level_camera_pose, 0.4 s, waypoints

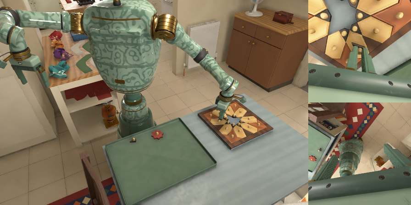R -537 469 740, 0 100 -1, -97 0 26, 110. L 339 794 832, 0 100 0, -55 0 -84, 11. Base. Camera 1670, -3 63 77, 100 5 0
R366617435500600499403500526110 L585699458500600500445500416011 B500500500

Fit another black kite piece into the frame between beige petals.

L609699464501600501443501418000
